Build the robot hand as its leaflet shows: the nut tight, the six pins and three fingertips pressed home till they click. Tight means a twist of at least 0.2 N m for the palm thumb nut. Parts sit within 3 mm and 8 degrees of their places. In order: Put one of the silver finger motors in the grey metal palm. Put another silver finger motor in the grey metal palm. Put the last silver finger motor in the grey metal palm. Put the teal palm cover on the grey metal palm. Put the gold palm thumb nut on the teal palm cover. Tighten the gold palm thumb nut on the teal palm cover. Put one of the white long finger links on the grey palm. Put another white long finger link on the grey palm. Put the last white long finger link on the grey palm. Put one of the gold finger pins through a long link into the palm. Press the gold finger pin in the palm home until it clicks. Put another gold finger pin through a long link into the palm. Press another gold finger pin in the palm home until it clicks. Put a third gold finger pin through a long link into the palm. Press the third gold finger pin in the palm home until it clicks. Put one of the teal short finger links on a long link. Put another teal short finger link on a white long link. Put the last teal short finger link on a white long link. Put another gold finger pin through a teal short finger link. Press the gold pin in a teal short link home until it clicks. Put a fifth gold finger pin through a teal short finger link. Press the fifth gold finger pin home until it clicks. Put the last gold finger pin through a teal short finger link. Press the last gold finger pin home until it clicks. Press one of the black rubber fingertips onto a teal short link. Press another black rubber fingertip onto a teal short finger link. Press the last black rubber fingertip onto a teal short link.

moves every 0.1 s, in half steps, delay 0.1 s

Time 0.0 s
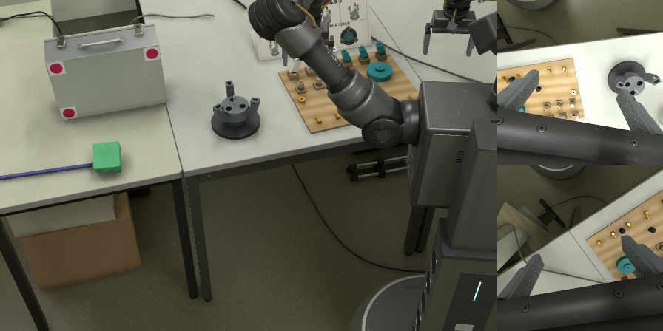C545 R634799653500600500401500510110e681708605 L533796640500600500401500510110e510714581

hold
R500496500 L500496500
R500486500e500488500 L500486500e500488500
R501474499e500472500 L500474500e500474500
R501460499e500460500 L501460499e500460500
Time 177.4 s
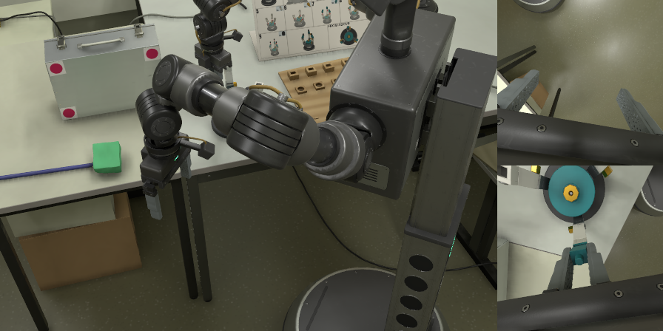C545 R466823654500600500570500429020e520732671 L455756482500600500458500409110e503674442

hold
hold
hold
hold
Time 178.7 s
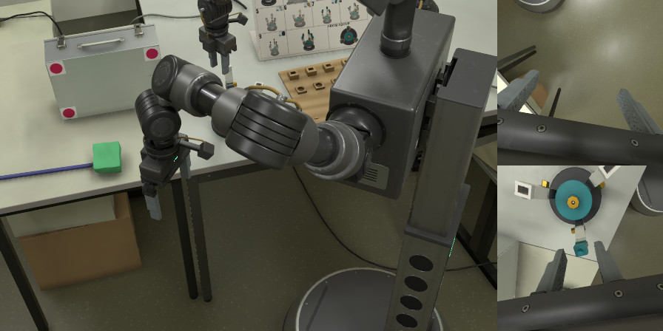C545 R470811657500600500570500428040e525721675 L454756482500600500458500409110e503674442

R592518569500510500500
R600526575500510500500
R603530575500512497500
R603528572500512497500e596512562
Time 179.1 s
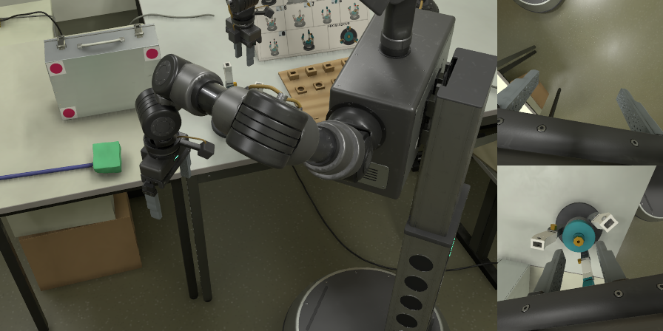C545 R491814672499600500563501423044e542722690 L455756482500600500458500409110e503674442

R603528572500512500500e601514556
R602528573500512500500e604518550
R603530575500512500500e605522543
R602528573500512500500
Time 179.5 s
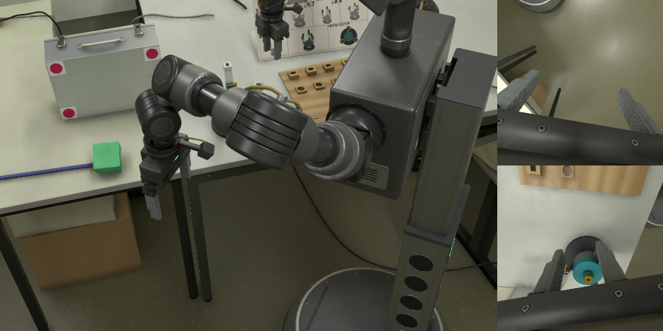C545 R512820686500600500556500417044e563726702 L455756482500600500458500409110e503675442

R602528573500512500500
R602528573501512499500
R603530572500512497500
R603528572500512500500
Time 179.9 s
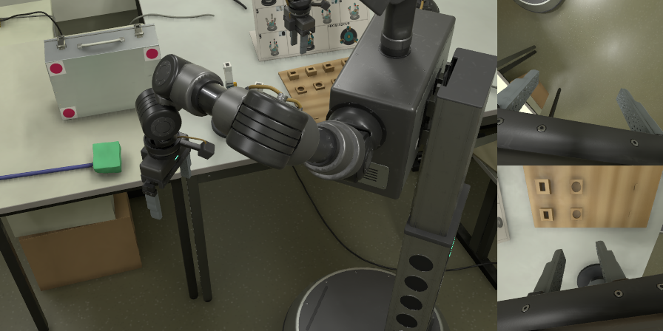C545 R533826701500600500549501413044e585731708 L455756482500600500458500409110e503674442

R600528572500510500500
R602530573500512500500
R603530575500512500500
R603528575501512499500
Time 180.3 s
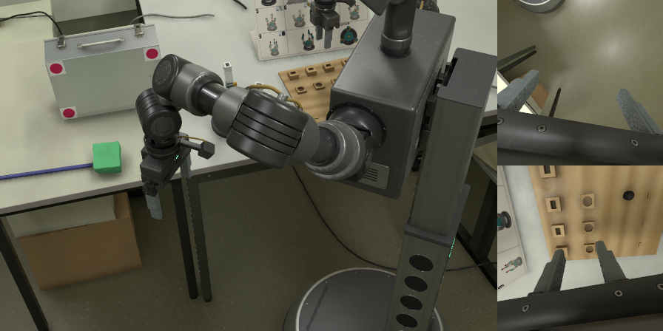C545 R554832716500600500542500409044e606738708 L455756482500600500458500409110e503674442

R602528573501512499500
R600528572500512500500
R596532568500510500500
R587536562503510500500
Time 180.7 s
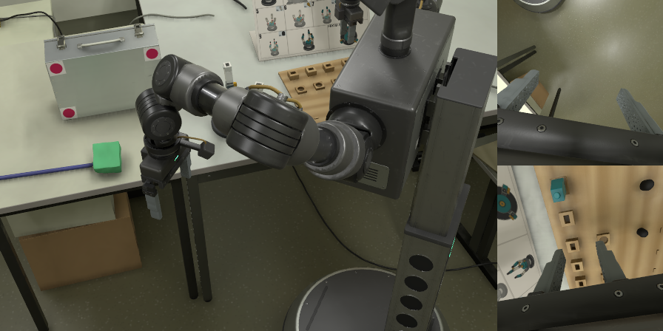C545 R573837729500600499535499406044e622743705 L455756482500600500458500409110e503674442

R567538548503508500500
R549536536501506499500
R527530521
R510522510
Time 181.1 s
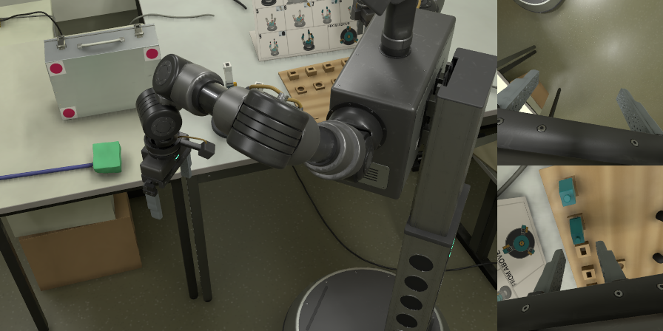C545 R589846740500600500529500404044e627745704 L455756482500600500458500409110e503674442

R501512501
R500504500
hold
hold
hold
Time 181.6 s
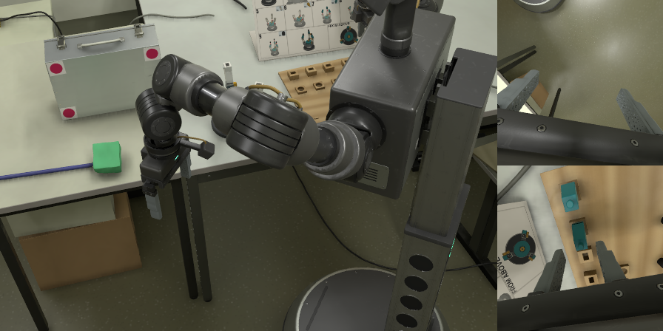C545 R589848741500600500529500404044e625746704 L455756482500600500458500409110e503674442

hold
R499500499
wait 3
R500510500
R500520500
R500532500
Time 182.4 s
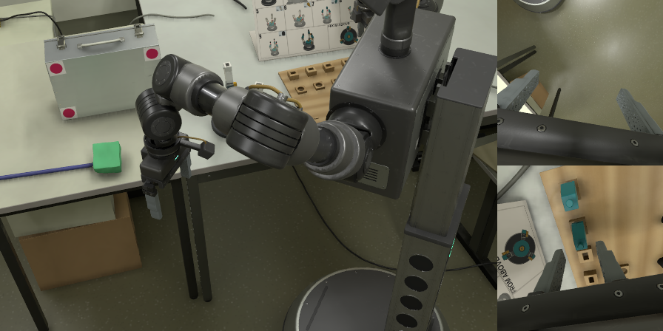C545 R589849741500600500529500404044e625746704 L455756482500600500458500409110e503674442

R499540501
R500544500e480516503
R500540500500500503500
R500530500
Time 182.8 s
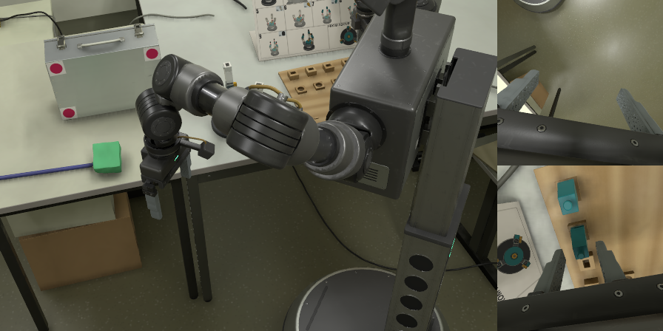C545 R589856741501600500529500404044e621747706 L455756482500600500458500409110e503675442

R500520500
hold
hold
hold
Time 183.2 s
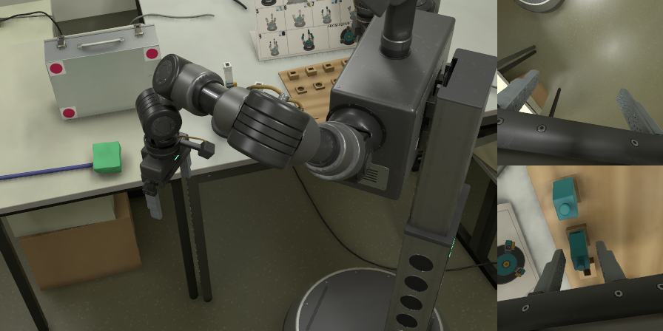C545 R589861741499600500529500404044e619749706 L455756482500600500458500409110e503675442

R500500500500500500460
R500500500500500500460
R500500500500500500460
R500500500500500500460
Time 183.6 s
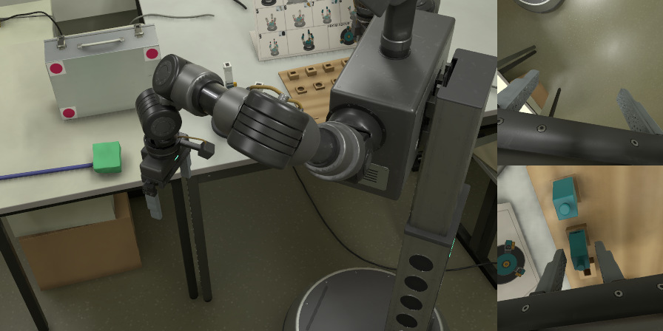C545 R589861741499600500529500404034e619749706 L455756482500600500458500409110e503675442

hold
hold
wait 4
R500488500
R500476500
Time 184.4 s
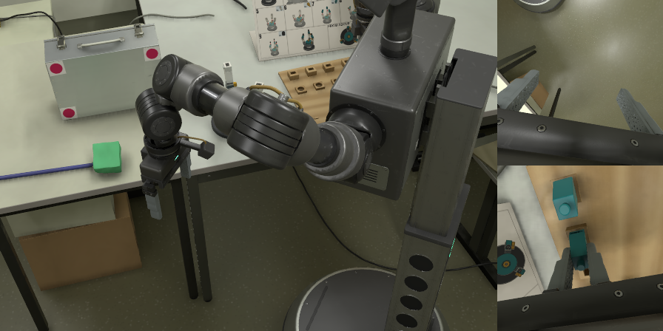C545 R589861741499600500529500404020e619749706 L455756482500600500458500409110e503675442

R496456499
R490442493500496500500
R473432485500490500500
R453432474499482499500
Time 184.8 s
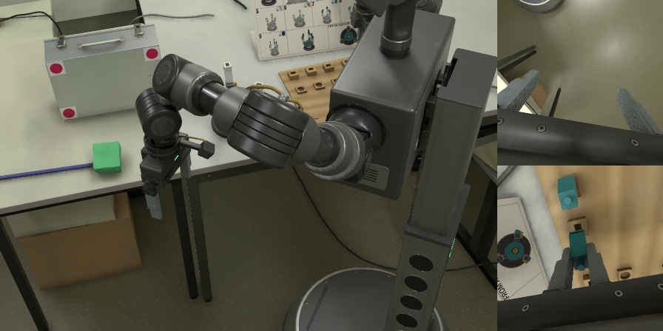C545 R587851740499600500531501405020e623747705 L455756482500600500458500409110e503675442

R426442462499472499500
R404454452499464499500
R390460447500458500500
R386462443500456500500
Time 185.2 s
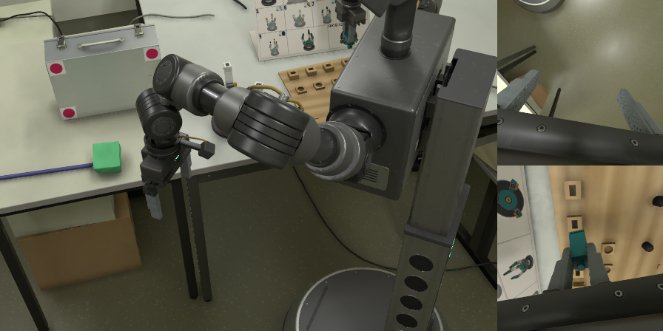C545 R571840732499600500550500413020e621745705 L455756482500600500458500409110e503675442

R384462441500456500500
R384464441499456499500
R384464441499456499500
R387464441500456500500
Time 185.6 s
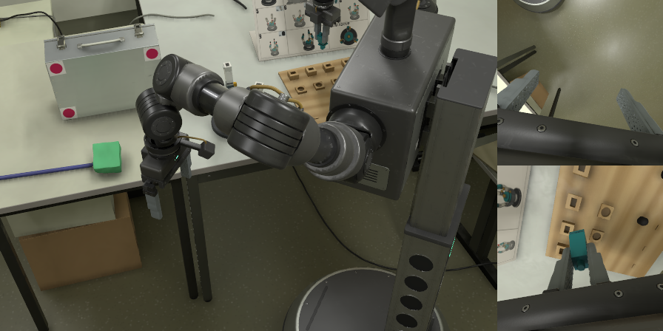C545 R548833720500600500574500433020e605742709 L455756482500600500458500409110e503675442

R384462441499456501500e400470498
R386462440499456501500e389456488
R386464443499458501500
R384464441500456500500
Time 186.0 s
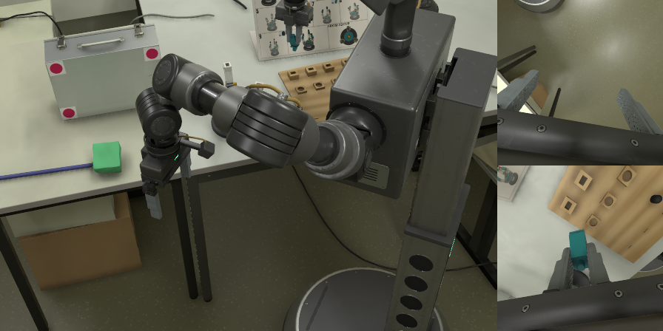C545 R524825709500600499592500460020e584736708 L455756482500600500458500409110e503674442

R386462443500456500500e389460465
R384462441500456500500e387456455
R386462443499456501500e392462448
R387466441499458501500
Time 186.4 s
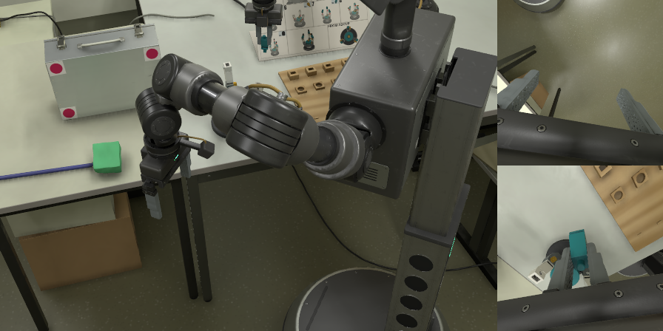C545 R501818697500600499599500490020e560728701 L455756482500600500458500409110e503674442

R394472445501460501500
R406482451501464501500
R427498463500472500500
R447510474499480501500
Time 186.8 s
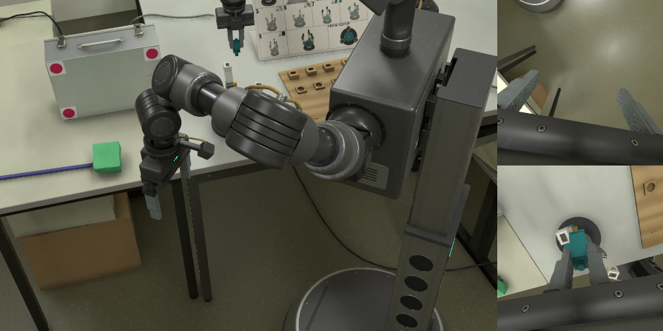C545 R480813686500600499599500517020e540724689 L454756482500600500458500409110e503674442

R473520488499490501500
R490520496500496500500
R500512500
hold
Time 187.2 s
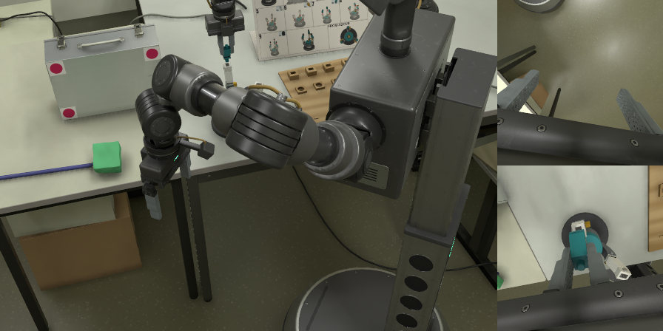C545 R474816684500600499597500524020e532727683 L455756482500600500458500409110e503674442

R500500500
hold
hold
hold
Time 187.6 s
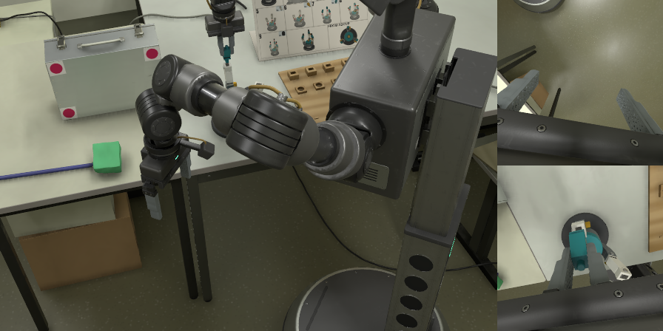C545 R474816684500600499597500524020e532727683 L455756482500600500458500409110e503674442

R501502501
R503506500
R503510500
R500510500501498501500
R500510500
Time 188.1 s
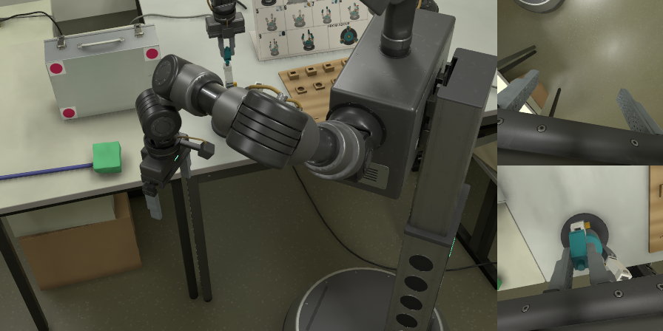C545 R475818684500600499597500524020e532728684 L455756482500600500458500409110e503674442

R500510500
R500510500
R500510500
R500510500
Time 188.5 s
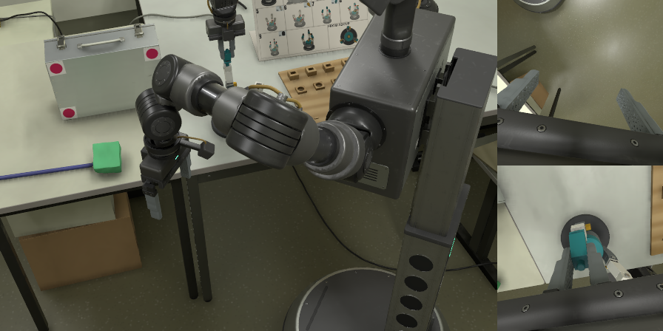C545 R474820684500600500597500525020e532729684 L455756482500600500458500409110e503674442

R500510500
R500510500
R500510500
R500510500
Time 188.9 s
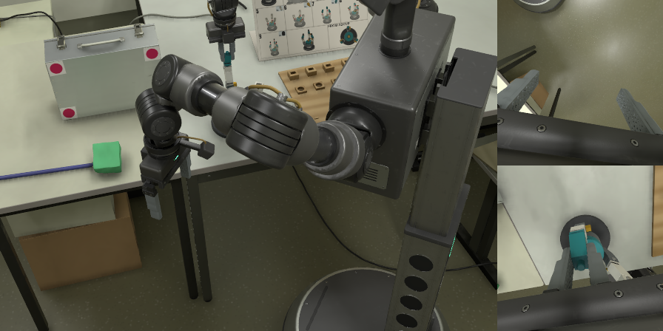C545 R474822684500600500597500525020e532730684 L455756482500600500458500409110e503674442

R500508500
hold
hold
R500502500500500500520
hold
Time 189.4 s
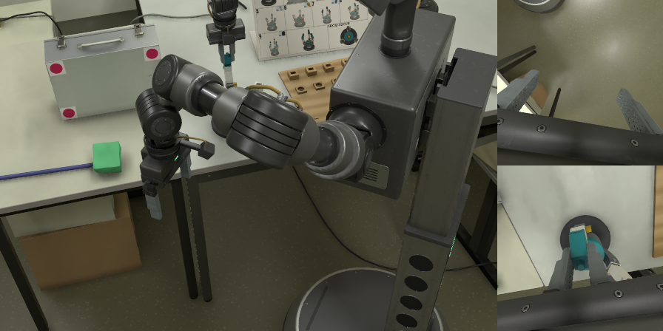C545 R474823684500600500597500525020e532731684 L455756482500600500458500409110e503674442

hold
hold
hold
hold
hold
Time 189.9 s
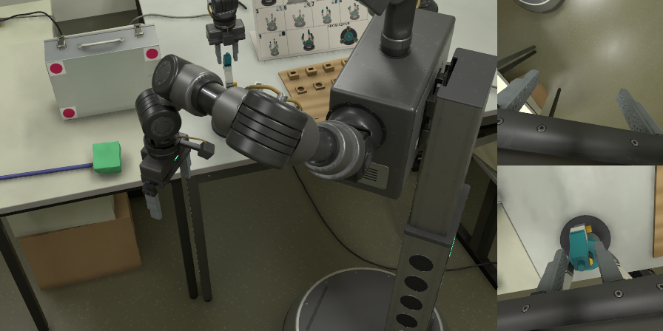C545 R474824684500600500597500525040e532731684 L455756482500600500458500409110e503674442

R501490501
R501476501
R503456500
R509442503500502500500
R526442511500508500500e527460515
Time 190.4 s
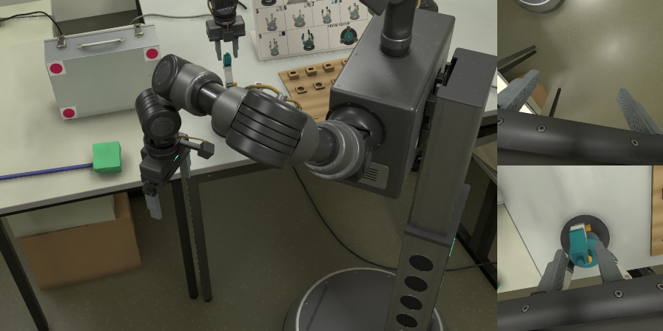C545 R475819684500600500597500525040e533729684 L454756482500600500458500409110e503674442

R546454522500516500504e546466530
R573480537499524499500e570482548
R594502546499532499500
R610522553499536499500
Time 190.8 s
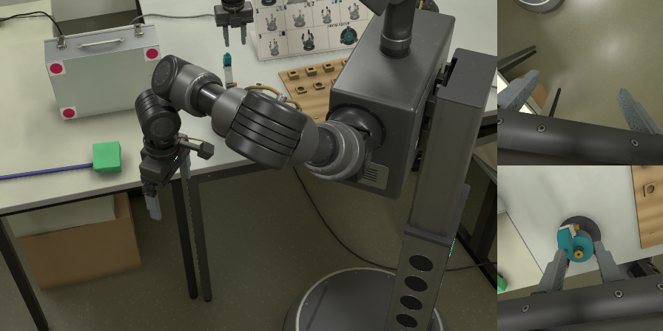C545 R481810687500600500598500517040e542722690 L454756482500600500458500409110e503674442

R613526556500538500500
R617532557500540500500
R620532557500540500500
R620532557500540500500e614520535
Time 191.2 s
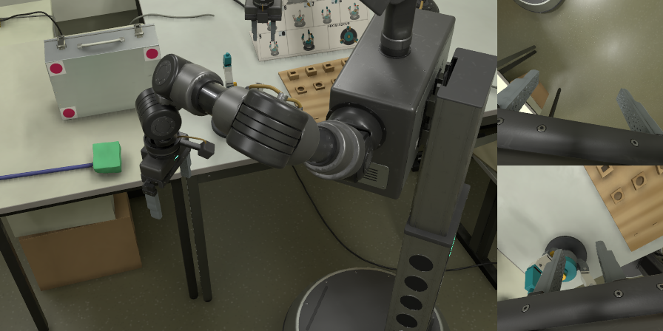C545 R503814698500600500600500491044e564726702 L455756482500600500458500409110e503674442

R618532556501540499500e611522526
R618532556501540499500e612526519
R617532554499540499500
R617530557499540499500
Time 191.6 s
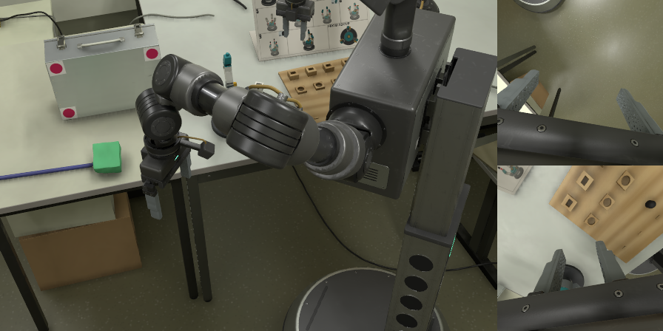C545 R531822711499600500592501460044e588731708 L455756482500600500458500409110e503674442

R618532556501540499500
R616532556501538499500
R618532556500540500500
R617530557500540500500
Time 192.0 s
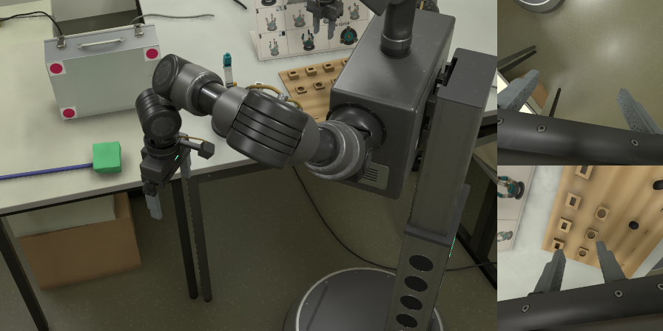C545 R555828722500600500577500436044e610738708 L455756482500600500458500409110e503675442

R618532556501540499500
R616532556501538499500
R614532555501538499500
R610534553503538500500
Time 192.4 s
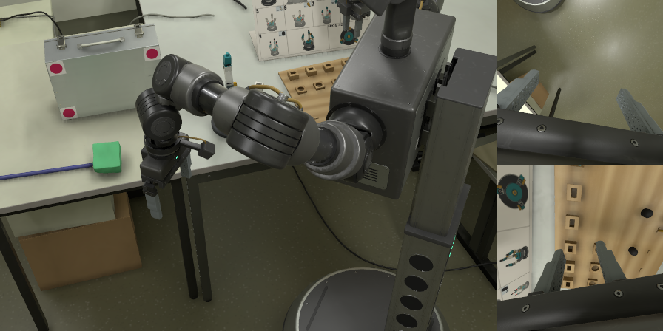C545 R579835734500600500556500417044e627744704 L455756482500600500458500409110e503675442

R600536549501534499500
R580538538500528500500
R559538529500520500500
R531532516503510500500
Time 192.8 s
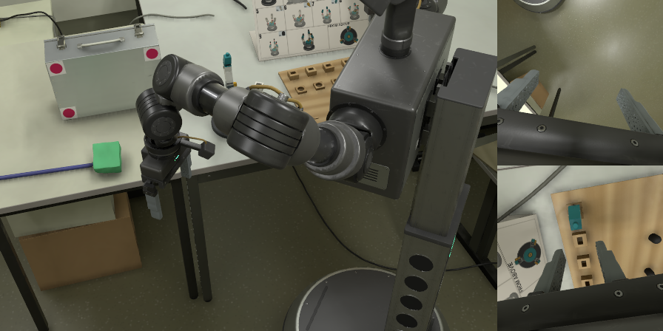C545 R600843743500600500534500406044e634746701 L455756482500600500458500409110e503675442

R514524508503504500500
R503514500
R500504500
hold
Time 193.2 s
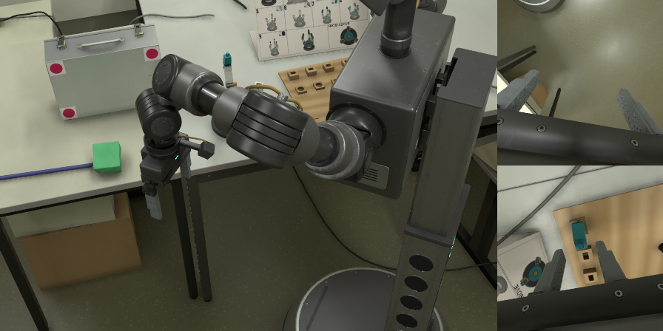C545 R605848746500600500529500404044e633747701 L455756482500600500458500409110e503675442

hold
R500510500
R500520500
R500532500499500499500
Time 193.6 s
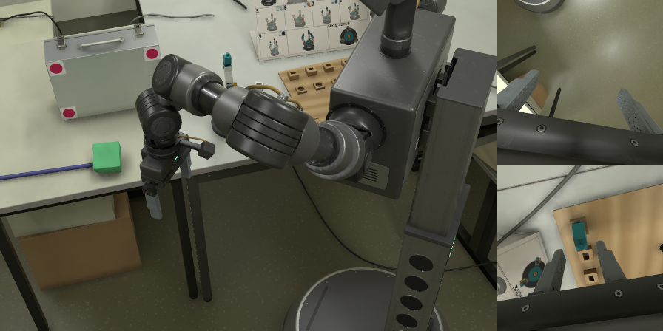C545 R605849746500600501529501404044e633747701 L455756482500600500458500409110e503675442

R500540500
R500544500
R500540500
R500530500
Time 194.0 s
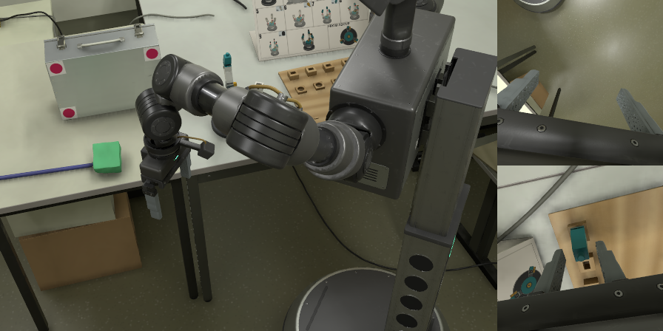C545 R604857746500600500529500404044e627747703 L455756482500600500458500409110e503675442

R501520499
hold
R500502500
R500500500
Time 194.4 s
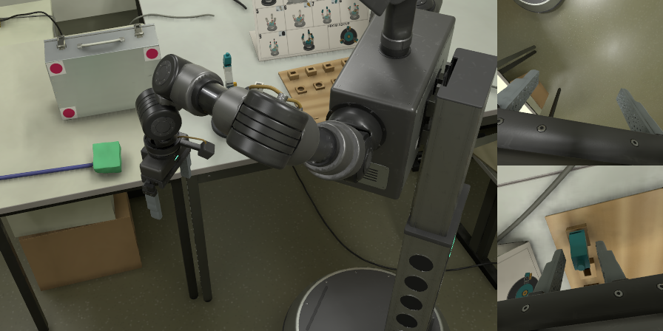C545 R605861745500600500529500404044e624749704 L455756482500600500458500409110e503675442

R500500500500500500460
R500500500500500500460
R500500500500500500460
R500500500500500500462
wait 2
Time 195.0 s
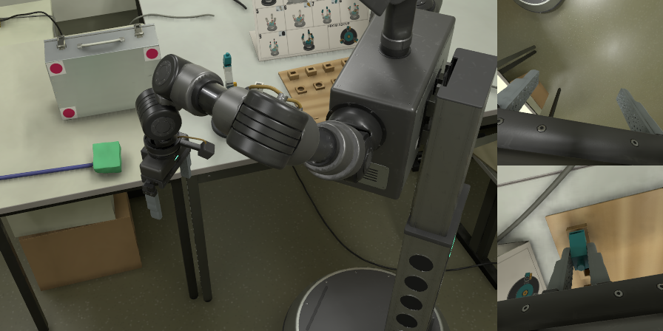C545 R604861746500600500529500404020e624749704 L455756482500600500458500409110e503675442

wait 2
R500490500
R499476499
R497456497
R493442493500502500500
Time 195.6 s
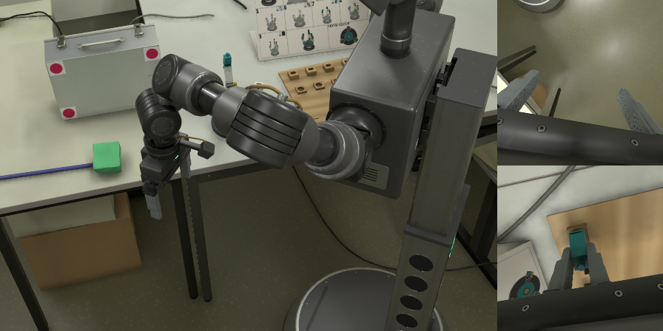C545 R605860746500600500529500404020e626748704 L455756482500600500458500409110e503675442

R477436481500504500500
R460436467500506500500
R438444452499510499500
R420454436499512499500
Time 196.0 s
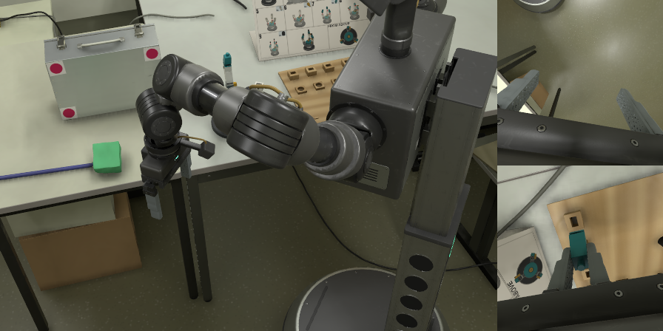C545 R600847742500600501527501404020e634747701 L455756482500600500458500409110e503674442

R407462427499514499500
R401464424499514501500
R400466423499514501500
R401468421497516500500
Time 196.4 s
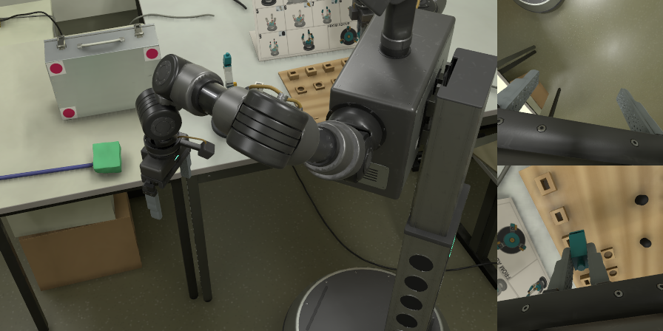C545 R582838728500600501517501402020e631745702 L455756482500600500458500409110e503674442

R401468421499516499500
R400468420499516499500
R400466420500514500500
R401466421499514501500
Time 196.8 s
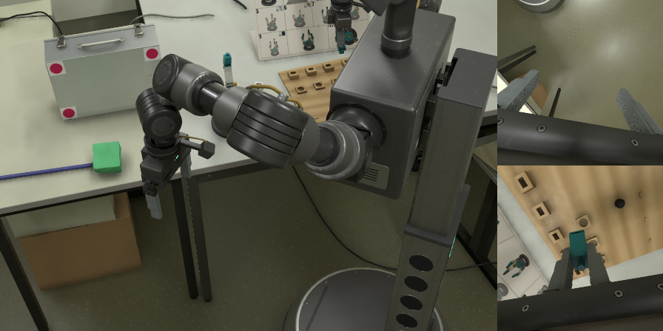C545 R562831713500600501506501400020e618743706 L455756482500600500458500409110e503674442

R400466420499516501500e396468510
R402468423497516500500e390458505
R400466423500514500500e377448495
R402468423500514500500e378450485
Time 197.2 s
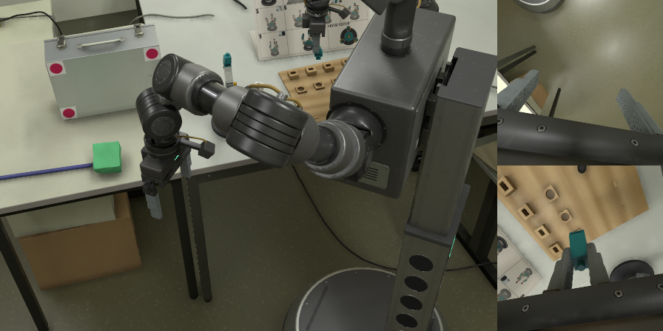C545 R541824697500600500496500400020e597737709 L455756482500600500458500409110e503674442

R401466421500516500500
R401468421497516500500e379454467
R401466421499516501500e382456458
R404466424499514501500e390464452
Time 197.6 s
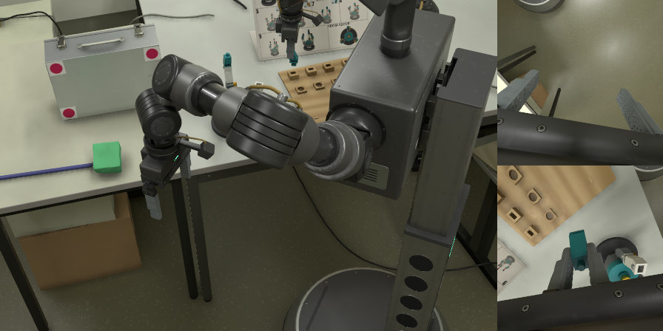C545 R521818681501600500485500401020e571727705 L455756482500600500458500409110e503674442

R410476427500514500500e403476454
R420486436500512500500
R438500452499510501500
R457512467499506501500
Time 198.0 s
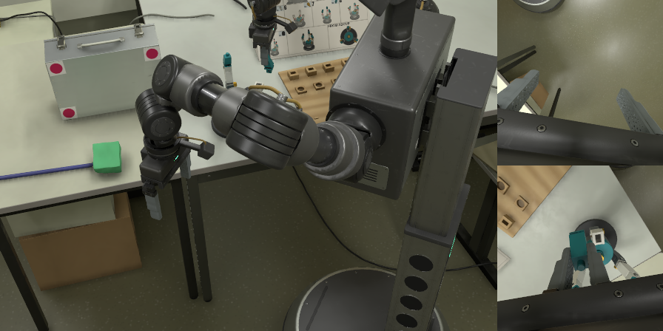C545 R502813666501600500475500403020e550721695 L454756482500600500458500409110e503675442

R477520483
R491520494
R500512500
hold
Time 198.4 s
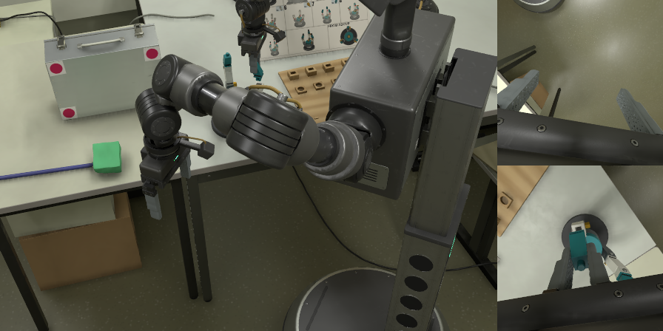C545 R496816661500600499472500404020e544724692 L455756482500600500458500409110e503675442

hold
R500500500
hold
R500504500
R501506499500502500500
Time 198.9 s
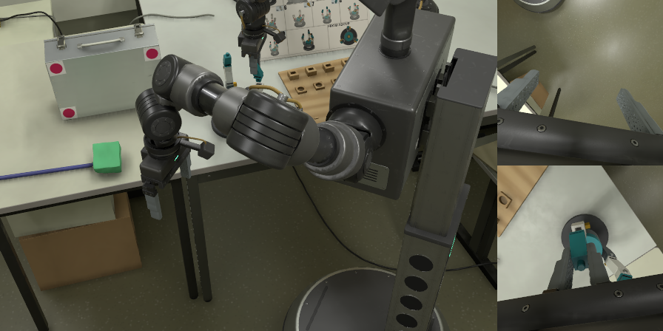C545 R496817662500600499473499404020e544724692 L455756482500600500458500409110e503675442

R501508499
R501510499
R501512499
R500512500
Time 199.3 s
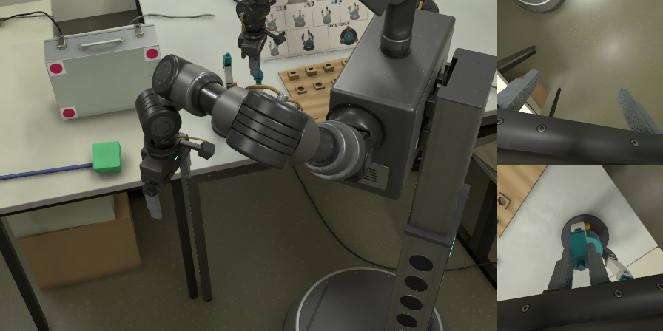C545 R496818661500600499472500404020e543725692 L455756482500600500458500409110e503675442

R500510500
R500510500501500501500
R500510500
R500510500
